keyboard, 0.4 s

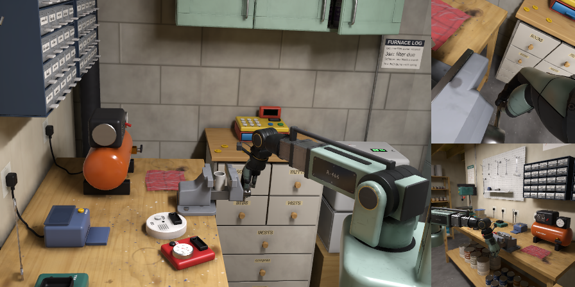R 138 721 1519, -17 92 -36, -6 35 93, 0, tips 15 45 123, 23 50 125, 4 49 124, -10 43 56. Camera 738, 2 33 94, 100 -5 0

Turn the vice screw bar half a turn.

> d23 r27 w3 i4 e6 l5 thumb -3 -19 8 index 3 8 4 middle 1 8 5 ring 0 2 -3
